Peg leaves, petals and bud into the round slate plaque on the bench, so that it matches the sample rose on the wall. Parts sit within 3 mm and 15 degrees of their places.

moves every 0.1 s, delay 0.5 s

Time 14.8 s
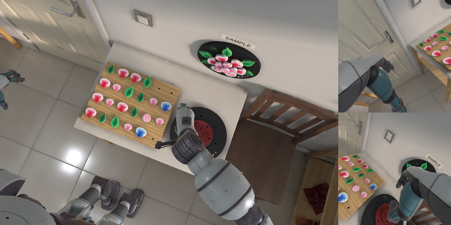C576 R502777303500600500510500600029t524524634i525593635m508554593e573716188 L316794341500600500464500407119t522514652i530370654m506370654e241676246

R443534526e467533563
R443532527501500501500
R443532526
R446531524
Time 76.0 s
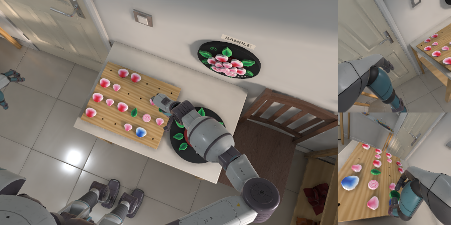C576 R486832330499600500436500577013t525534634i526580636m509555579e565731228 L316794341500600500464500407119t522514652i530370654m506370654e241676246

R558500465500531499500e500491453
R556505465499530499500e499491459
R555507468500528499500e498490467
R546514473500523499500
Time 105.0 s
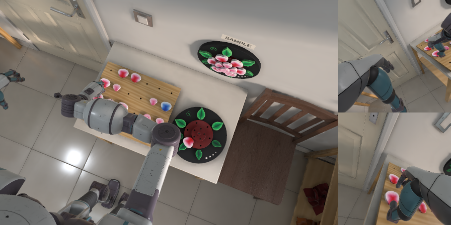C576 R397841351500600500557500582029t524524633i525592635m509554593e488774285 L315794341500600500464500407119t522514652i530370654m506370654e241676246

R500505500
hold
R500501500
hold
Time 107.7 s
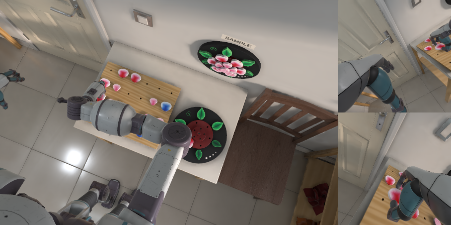C576 R403835348501600500544500590025t524526634i525590635m509554581e499768285 L315794342500600500464500407119t522514652i530370654m506370654e241676246

R550499476498463501500e544444465
R539499481498471501500e527450480
R532500485498475501500e515450492
R530500486498477501500e508446500
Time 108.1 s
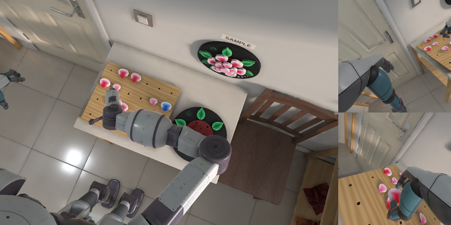C576 R428832335502600501479500598026t524526634i525590635m509556578e533751269 L316794341500600500464500407119t522514652i530370654m506370654e241676246

R527498489499480501500e502450504
R523500491499484500500e498460506
R519500492499487500500e496468508
R518500493499488500500e498477504
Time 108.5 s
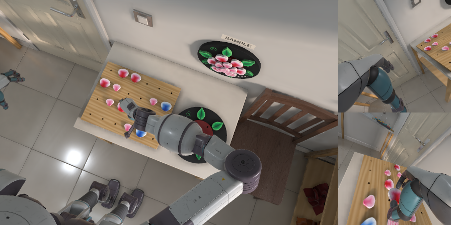C576 R447832326502600501434501575026t524526634i525590635m509556578e552730255 L316794341500600500464500407119t522514652i530370654m506370654e241676246

R518501494499488499500e504496493
R517499494499488499500e511514481
R517500492499488500500e514525474
R518501490499487500500e514530473
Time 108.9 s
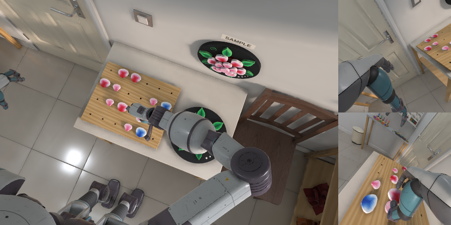C576 R458831321501600501416500554026t524526634i525590635m509556578e555712254 L316794341500600500464500407119t522514652i530370654m506370654e241676246

R526499488499480500500e514536466
R536501483499473500500e513541462
R542500480499470500500e509533467
R549501476499464499500e505517480
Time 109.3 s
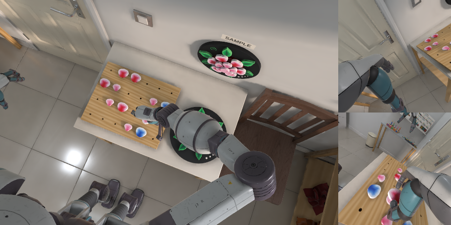C576 R465831318501600501408501539026t524526634i525590635m509556578e557709251 L315794342500600500464500407119t522514652i530370654m506370654e241676246

R556501473499458498500e503503491
R560501471498454498500e502496498
R563501471498453498500e501492501
R564501471498452498500e501490501
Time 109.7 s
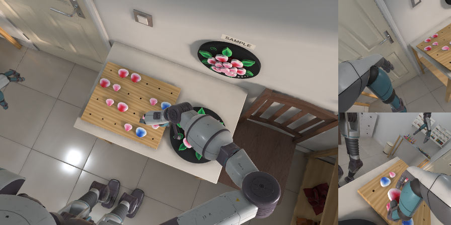C576 R475831313501600501401501512026t524526634i525590635m509556578e563724236 L316794341500600500464500407119t522514652i530370654m506370654e241676246

R563502471498453497500e501490499
R555507473498458497500e501493498
R546511479498466497500e501495498
R531514486498477496500
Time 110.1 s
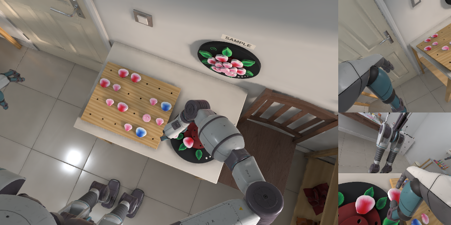C576 R501831300499600502415500447026t524526634i525590635m509556578e566728229 L316794341500600500464500407119t522514652i530370654m506370654e241676246

R516515493499488497500
R506510499
R502505500500499498500
hold
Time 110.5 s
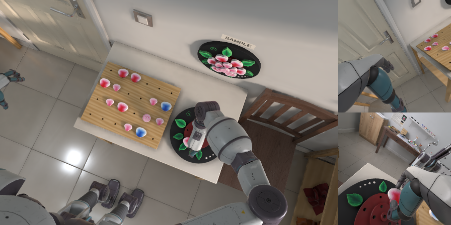C576 R526833288498600501465500406026t524526634i525590635m509556578e567724226 L316794341500600500464500407119t522514652i530370654m506370654e240676246

hold
R500500500500500499500
R500502501500500498500
R501504502499500497500
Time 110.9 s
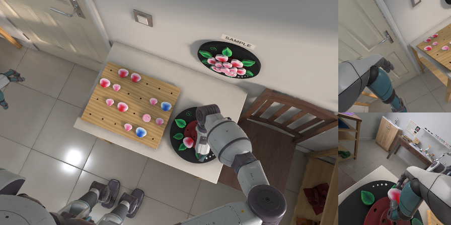C576 R532838285499600500480500402026t524526634i525590635m509556578e567725226 L316794342500600500464500407119t522514652i530370654m506370654e240676246

R501505502499500496500
R500505502500501496500
R500505501500501497500
R501505500
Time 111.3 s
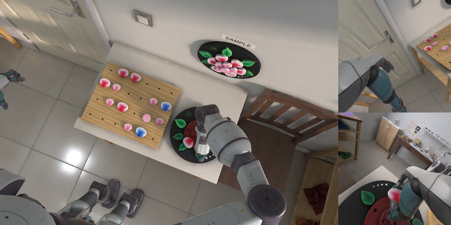C576 R532838285501600500480500402026t524526634i525590635m509556578e567725227 L316794341500600500464500407119t522514652i530370654m506370654e240676246

R501505500
R500505500
R500504500
hold
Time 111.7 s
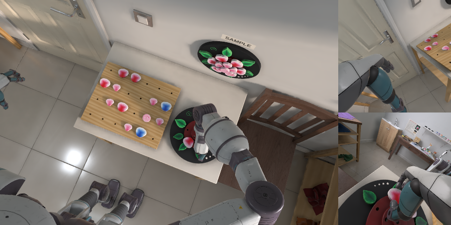C576 R533840286506600499480501402026t524526634i525590635m509556578e566726229 L316794342500600500464500407119t522514652i530370654m506370654e241676246

hold
hold
hold
Rt501505498i501494498
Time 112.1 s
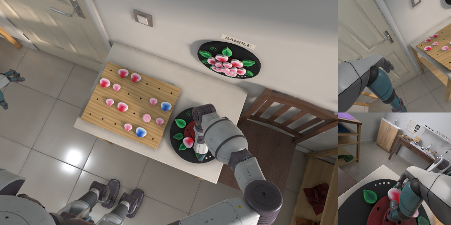C576 R533842286507600499480501402026t524526633i525590636m509556578e565727230 L316794341500600500464500407119t522514652i530370654m506370654e240676246

Rt500502500i500498500
Rt500499500i500501500
hold
Rt500498500i500501500
Rt500498500i500502500m500499505
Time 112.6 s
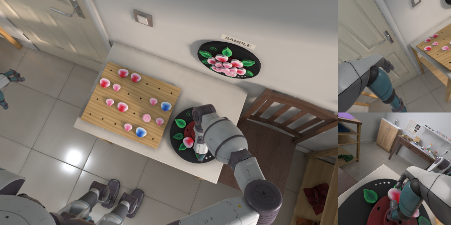C576 R533843286507600499480500402026t524526634i525590636m509556578e565727230 L316794341500600500464500407119t522514652i530370654m506370654e241676246

Rm500499507
Rm500500507
R499498500m500500507
R496492502m500500507
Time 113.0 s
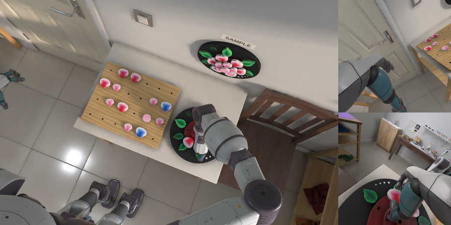C576 R533843286507600499480501402027t524526634i525590636m509556578e565727230 L316794341500600500464500407119t522514652i530370654m506370654e240676246

R489486506m500499506
R472485514500499500500e494495518
R454488523500498501500e488499532
R443493530m500500501e482505541
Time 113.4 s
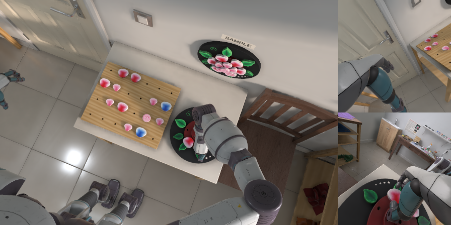C576 R533843286507600499480501402029t524524634i525592636m509555585e565727230 L316794341500600500464500407119t522514652i530370654m506370654e240676246

R439498532500499501500e477509545
R438500532500498502500e473510546
R438500532e470510545
R438500531500499502500e468511544
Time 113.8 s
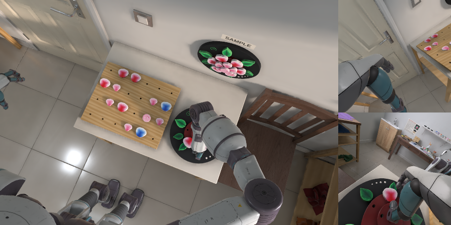C576 R527838288507600499480501402029t524524634i525592636m509555592e564725233 L316794341500600500464500407119t522514652i530370654m506370654e240676246

R438500530500498502500e465511543
R438500531501498502500e463511541
R438499532501499502500e460510540
R438501531500499502500e456511538
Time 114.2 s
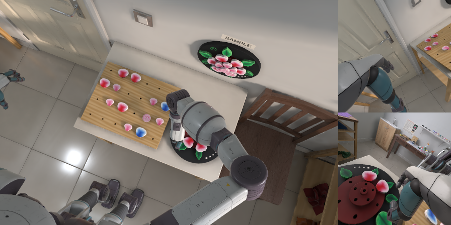C576 R502836302506600499483500402029t524524634i525592636m509555593e555728252 L315794342500600500464500407119t522514652i530370654m506370654e241676246

R438501531501498502500e454511536
R439501531e452510533
R442504529501499502500e451511530
R451506525501499502500e456511524
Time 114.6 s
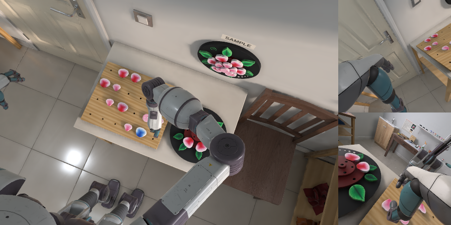C576 R475836315504600499485500401029t524524634i525592636m509555593e539733271 L316794341500600500464500407119t522514652i530370654m506370654e241676246

R462509519501499501500e463511517
R478513511
R492512506
R500508501
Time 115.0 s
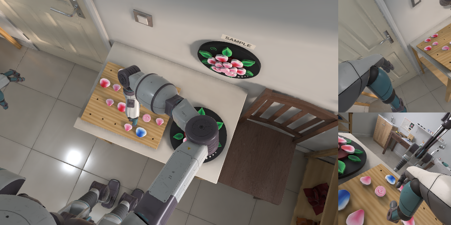C576 R448836328502600499487499401029t524524634i525592636m509555593e518738287 L316794341500600500464500407119t522514652i530370654m506370654e241676246

hold
R500500500
hold
hold
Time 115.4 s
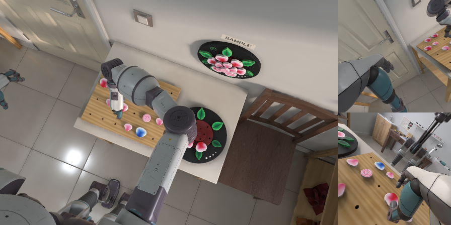C576 R431840337501600499488499401029t524524634i525592636m509555593e502743295 L315794342500600500464500407119t522514652i530370654m506370654e241676246

R501501500
R501505500
R502509501499500500500
R501510501
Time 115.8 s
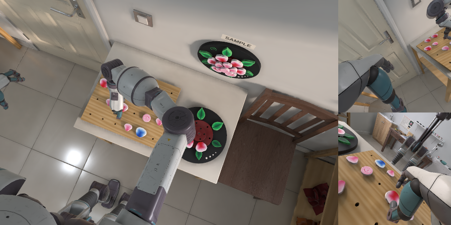C576 R431842337500600500488500401029t524524634i525592636m509555593e501744295 L316794341500600500464500407119t522514652i530370654m506370654e241676246

R500508501
R500506500
hold
R500501500
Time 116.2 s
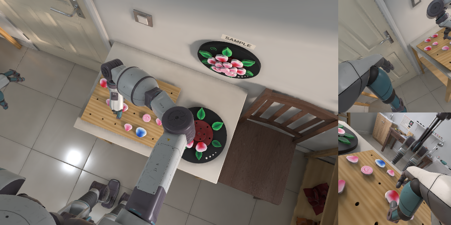C576 R431843337500600500488500401029t524524634i525592636m509555593e501744295 L315794341500600500464500407119t522514652i530370654m506370654e241676246

hold
hold
hold
Rt500503500i500497500
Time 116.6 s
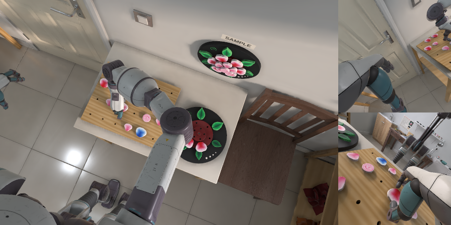C576 R431846337500600499488499401029t524524634i525592636m509555593e499747295 L315794342500600500464500407119t522514652i530370654m506370654e241676246

Rt500504500i500496500
hold
Rt500500499i500499499
Rt500503498i500497498m500500499
Rt500506498i501494498m500499496
Rt501508498i501493498
Rm500500496
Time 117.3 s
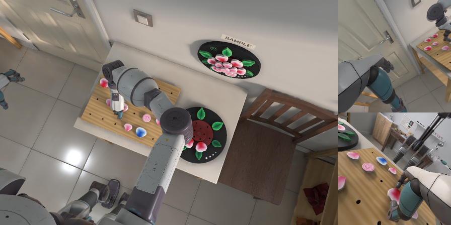C576 R431847337500600499488499401026t524526634i525590636m509555593e499747295 L316794341500600500464500407119t522514652i530370654m506370654e241676246

R500499500m500500496
R500495500m500500496
R500490500m500500496e504492501
R500484500e505489502
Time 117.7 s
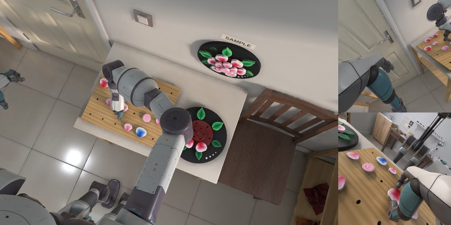C576 R431847337500600499488499401025t524526633i525590635m509554591e499747295 L316794341500600500464500407119t522514652i530370654m506370654e241676246

R505479498500502500500m500500496e512487499
R514475495500505501500e523485493
R530476489499511501500t500507498m500500496e539486483
R549481483499518501500e556488470
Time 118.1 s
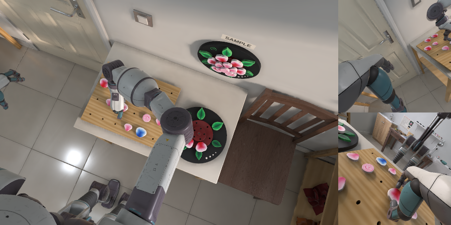C576 R431845337501600499488499401025t524526633i525590635m509554586e499747295 L316794341500600500464500407119t522514652i530370654m506370654e241676246

R562489477499523501500m500501498e566492458
R568495475500524501500e566494450
R569499475500525500500e561495445
R567500475500525500500e556495442
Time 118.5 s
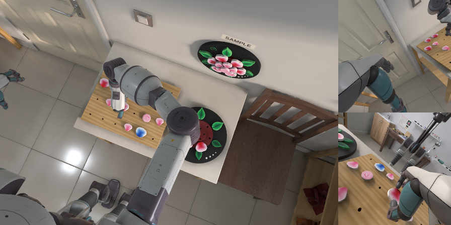C576 R433837336500600499485500401025t524526633i525590635m509554582e505741294 L315794342500600500464500407119t522514652i530370654m506370654e241676246

R566500475499525501500e550494440
R567500475499525501500e544494438
R568500475500525500500e539492437
R568501474500524500500e533492437
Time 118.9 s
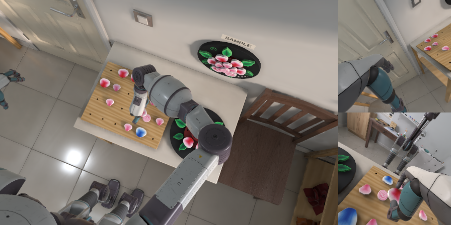C576 R457832328500600500456500410026t524526633i525590635m509555579e531736277 L316794342500600500464500407119t522514652i530370654m506370654e241676246

R567501474500524500500e528493438
R567500475500525500500e523491440
R566501475500524500500e519492443
R565501476500524500500e514492446
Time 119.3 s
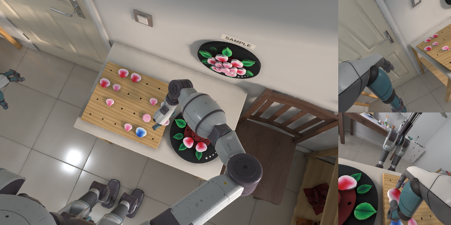C576 R489832316500600499423499437026t524526633i525590635m509555579e553734252 L315794342500600500464500407119t522514652i530370654m506370654e241676246

R559506477500522500500e510495455
R550509481501518500500e506497466
R534515486500512500500
R518514495500507499500
